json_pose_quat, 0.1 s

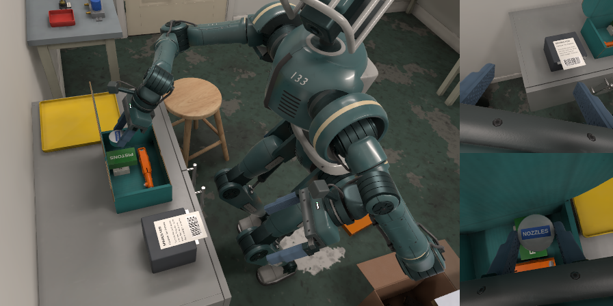R 560 -62 111, 54 -1 -84, -1 -100 0, 48. L 325 399 258, 74 -20 -64, -37 -91 -16, 110. Base. Camera 590 692 906, -29 -59 -76, -94 33 11
{"right": {"position": [0.560, -0.062, 0.111], "rotation": [0.002, 0.959, -0.004, 0.283], "gripper": 0.048}, "left": {"position": [0.325, 0.399, 0.258], "rotation": [0.012, 0.881, -0.206, 0.425], "gripper": 0.110}, "base": [0.000, 0.000, 0.000]}

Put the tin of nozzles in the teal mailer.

{"right": {"position": [0.564, -0.007, 0.111], "rotation": [0.000, 0.959, 0.000, 0.284], "gripper": 0.046}, "left": {"position": [0.325, 0.400, 0.258]}}
